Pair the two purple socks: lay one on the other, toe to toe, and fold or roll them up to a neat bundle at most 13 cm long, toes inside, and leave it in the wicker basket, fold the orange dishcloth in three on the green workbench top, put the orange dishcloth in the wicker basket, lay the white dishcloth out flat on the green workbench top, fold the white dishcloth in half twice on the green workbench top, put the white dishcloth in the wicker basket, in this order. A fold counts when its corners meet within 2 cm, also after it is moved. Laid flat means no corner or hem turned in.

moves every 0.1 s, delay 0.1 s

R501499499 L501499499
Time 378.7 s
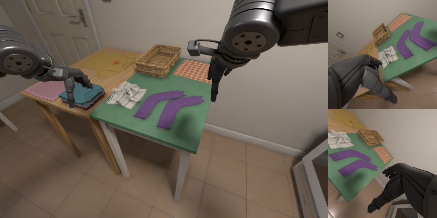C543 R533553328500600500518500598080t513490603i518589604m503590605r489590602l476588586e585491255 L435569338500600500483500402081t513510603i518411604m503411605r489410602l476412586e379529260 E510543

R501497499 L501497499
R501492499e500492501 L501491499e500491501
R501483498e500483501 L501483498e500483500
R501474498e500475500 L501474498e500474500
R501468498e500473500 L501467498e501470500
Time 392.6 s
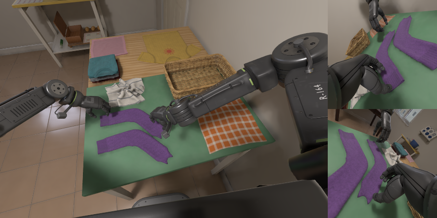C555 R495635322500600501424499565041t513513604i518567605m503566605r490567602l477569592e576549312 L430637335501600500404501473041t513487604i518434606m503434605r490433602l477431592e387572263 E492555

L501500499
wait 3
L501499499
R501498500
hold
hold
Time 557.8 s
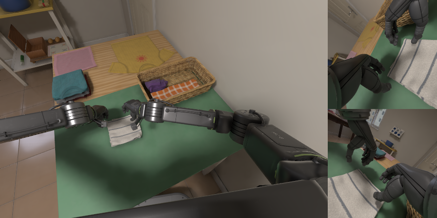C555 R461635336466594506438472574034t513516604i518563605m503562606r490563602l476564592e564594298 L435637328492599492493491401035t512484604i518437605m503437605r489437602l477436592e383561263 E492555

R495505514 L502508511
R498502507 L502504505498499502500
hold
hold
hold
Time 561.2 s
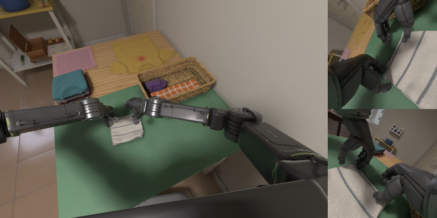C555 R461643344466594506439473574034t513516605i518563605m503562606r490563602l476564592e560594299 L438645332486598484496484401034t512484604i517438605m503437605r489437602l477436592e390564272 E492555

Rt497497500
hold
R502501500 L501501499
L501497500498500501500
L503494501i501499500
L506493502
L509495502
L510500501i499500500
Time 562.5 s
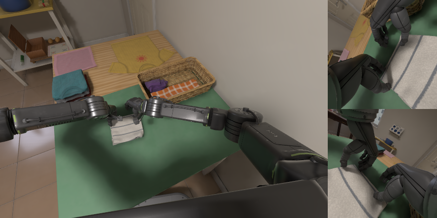C555 R461643344466594506439473574034t512516604i518563605m503562606r490563602l476564592e560594299 L441645333485597483496482402034t512484604i517438605m503437605r489437602l477436592e393565274 E492555

Li501499500
Rt498496500
L500503498i501498501
hold
R503501501
R505501502 Li501497501
R507501503 Li502497501
R507501503
R507500503
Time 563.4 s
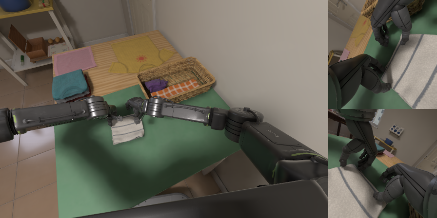C555 R462643345466594506439473574034t513516604i518563605m503562606r490563602l476564592e561594299 L441645333485597483496483402034t512484604i517439605m503437605r489437602l477436592e393565274 E492555

R507500502 Li501496501
R506501502
R504501501
hold
Rt497498500 Li501495500
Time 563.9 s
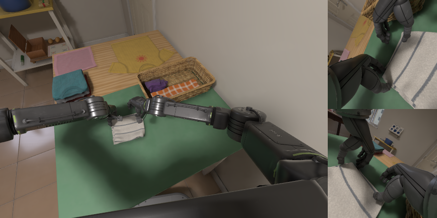C555 R464643346465594506439473574035t513515604i518563605m503562606r490563602l476564592e562593299 L441645333485597483496483402034t512484604i518439605m503437605r489437602l477436592e393565274 E492555

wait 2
R503501500502501498500t496498501
R504500500504501496500 Li501495501
R504500499505502495500
R505501500505502494500t496497500
R505501500505502494500
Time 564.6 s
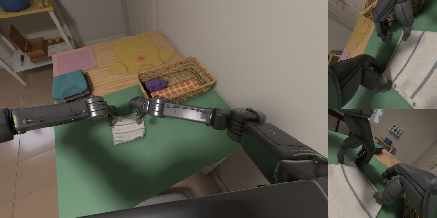C555 R465643346469595510439472574034t512516605i518563605m503562606r490563602l476564592e562594299 L441645333485597483496483402034t512484604i518438605m503437605r489437602l477436592e393565275 E492555

R505501500505502494500
R504500500504501496500
Li501494502
hold
hold
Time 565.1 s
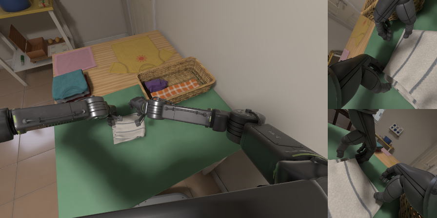C555 R466643346475596516438472574034t511516605i518563605m503562606r490563602l476564592e562595298 L441645333485597483496483402034t512484604i518438605m503437605r489437602l477436592e393565275 E492555

Rt499498499
hold
Rt500498500
Rt500498500 Li502493500
Li502492500
Rt500499500
R501495499t501505500i500495500m500494499r500495500l500496500 L501504499498500500500t500495500i500503500m500504500r500506500l500505500
R502487498t501510501m500494500 L501504500497498499500i500504500
R506481490501499501500t501504500i500495500r500495500l500496500 L501503501496497499500t500495500m500504500r500506500l500505500
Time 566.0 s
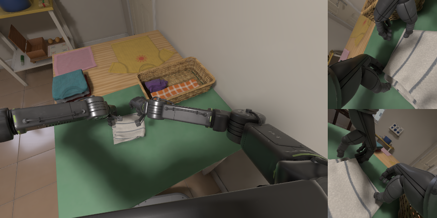C555 R466643346476596516438472574030t512517604i518560605m503560605r490561602l476562592e562595298 L441645333485597483497482402031t513482605i517439605m503439605r489440602l477438592e393565274 E492555

R511483476503497504500t501504500i500495500m500495500r500495500l500495500e523501494 L501503500495496499500t500496500i500504500m500504500r500504500l500504500
R515488463505496506500i500499500m500499500r500494500l501493500e531508484 L501503500495496499500t500496500i500503500m500504500
R518493455507495507500t501507498i500497499m500499499r500495500e535514476 L500503500495496499500t500497499i500500501m500501500r500503500l500503500
R518496454507495507500t500503500i500498500m500499500r500499500l500499500e533515473 L500502501495495499500t501492498i500502500m500501500r500503500l500503500
R516498457506495507500t500502500l500501500 L500502501495495499500t501491498i500503500m500502500r500503500l500503500
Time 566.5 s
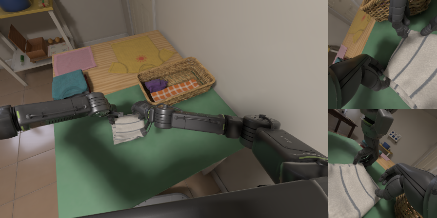C555 R471637334469593520437464569017t513525604i518555605m504555605r490553602l477554592e571596294 L441645334488597477502477403019t513476604i517446605m503443605r489446602l477444592e394565276 E492555

R514499461506495507500t500504499i500496499m500497499 L500502501495495499500
R512498466505495506500t500499500i499500500m500499500 L500501501495496499500t500495499r500502500l500502500
R510499474504497504500t500503500i500498500m500499500 L500501501496497499500t500497499i501500500m500502499r500502500l500503500
R506499484502498502500t499498501i500501501m500501501 Lt499500500m500502500r500503500
Rt500502500i500499500m500499500 L500501500499499500500t499502501i500498501m500501500
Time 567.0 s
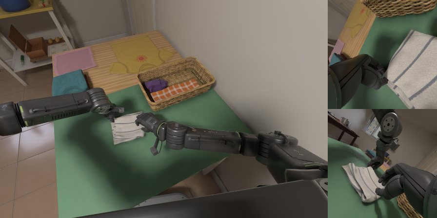C555 R476636320460588525437454562013t513527604i517553605m504553605r490554602l477556592e582602283 L441645335492595470507470405007t514467602i517450604m503446604r489449602l476448592e396565278 E492555

Rt500498500i500501500m500501500 L500500499t499504501
Lt500503501l500501500
Rm500501500
Lt500502501i500497501
hold
Lt499508501
hold
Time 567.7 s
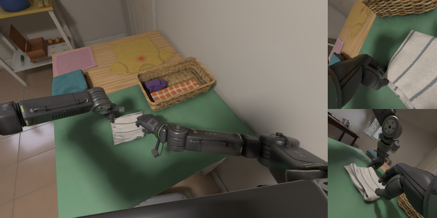C555 R477636319460588525437453562016t513525604i518553605m504554605r490554602l477556592e583602282 L441645335492595469508470405011t513472604i517450604m503447605r490451602l476450592e396565278 E492555

Lt499507500
Lt499506500
Lt500504500
hold
hold
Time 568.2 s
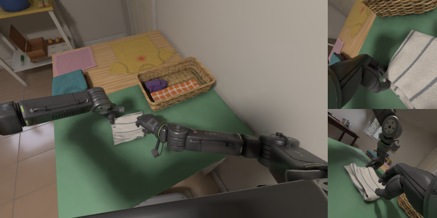C555 R477636319460588525437453562016t513525604i518553605m504554605r490554602l477556592e583602282 L441645335492595469508470405020t511482604i517450604m503447605r490451602l476450592e396565278 E492555

hold
hold
hold
Lt500499500i500495501
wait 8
L500501498505498502500
L501502497510497503500
L501502496514496504500e497503496
L501503496515495505500
L501503496515495505500i501496501
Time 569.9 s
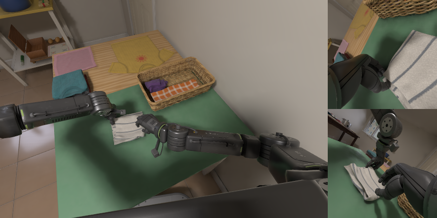C555 R477636319460588525437453562016t513525604i518553605m503554605r490554602l477556592e583602282 L441646335490597477511478403020t512481604i517450604m503447605r490451602l476450592e395566277 E492555

L501503497514496505500
L501503497510497503500
hold
hold
Li500496501
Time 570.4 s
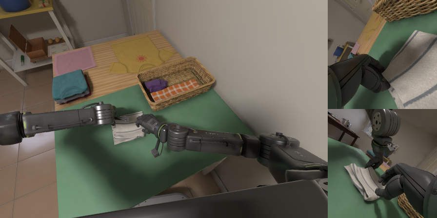C555 R477636320460588525437453561016t513525604i518553605m504554605r490554602l477556592e583602282 L441646334485599493517496402020t511481604i518449603m503447605r490451602l476450592e395568276 E492555

Li500497501
Li500496501
L500502499501499500500i500497501
L500502499502496499500
L500502499503493498500
L500502499503491498500
L500502499503491498500
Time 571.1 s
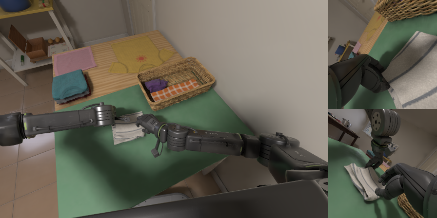C555 R476636320460588525437453562016t513525604i518553605m504554605r490554602l477556592e583602282 L441646334487599495521498402021t510481604i517449604m503447605r490451602l476450592e395569275 E492555

L500503499503491498500
L500503499503493498500
hold
hold
hold
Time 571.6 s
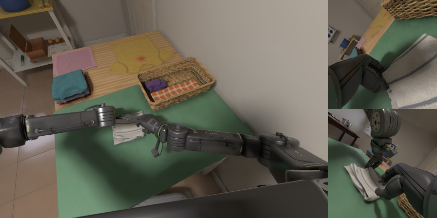C555 R476636320460588525437453561016t513525604i518553605m504554605r490554602l477556592e583602282 L441646334490599497531500405021t507481604i517448604m503447605r490451602l476450592e395571275 E492555

hold
Lt504498501
Lt504499502
hold
Lt504497501
Lt505495500
Lt505494500
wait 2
Lt505494500i500499501
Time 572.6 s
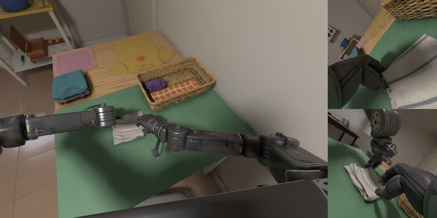C555 R476636320460588525437453561016t513525604i518553605m504554605r490554602l477556592e583602282 L442646334490599497532500405019t507478605i517446605m503447605r490451602l476450592e395571275 E492555

Lt505494500
R500500500 Lt505493500
Li500499500
Lt505493499
Lt505493499
R496501496500501501500t500494500i500506500m500506500r500506500l500506500
R489502489500504502500 L499503499502499498500
R481503481501507503500 L499503499503499496500
R476503476501508503500 L498503499504499495500
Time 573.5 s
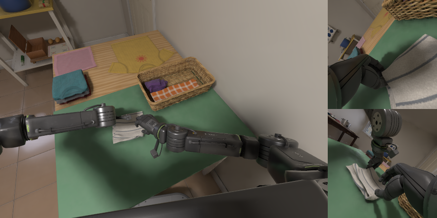C555 R475637319459588526438453562024t513521604i518557605m503558605r490558602l477560592e582603281 L441646334491600497532500405014t508473605i517446605m503447605r490451602l476450592e395571275 E492555

R473503475501509503500e471525477 L498502499504500495500
R472504477501510504500e468523477 L498502499504500495500
R470504481501510503500 L499502499504500495500
R467505486502510502500 L499502499504500495500
R465505491502510501500 L499502499504499495500
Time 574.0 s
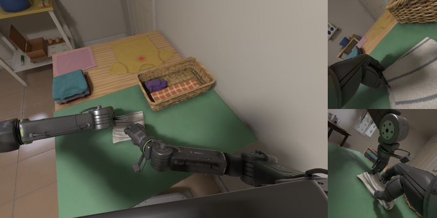C555 R464638309459585532449449569027t513520604i518559605m503560605r490560602l477561592e570614271 L441646334498600502533503405012t510471604i517445605m503447605r490451602l476450592e393571272 E492555

R465505496502510501500 L499502499504500495500
R469505502501508501500 L500502499504500495500
R477507509 L500502499504500495500
R486509511 L500502499504499495500
R494511508 L500502499504499495500
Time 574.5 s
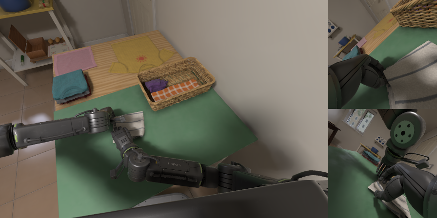C555 R451641309462584539459447574027t513520604i518559605m503560605r490560602l477561592e553619265 L441645334505600507533505406011t511470604i517445605m503447605r490451602l476450592e391572269 E492555

R498510503 L500501499503500496500
L500501499502500497500
hold
Rt500498501
R501501500
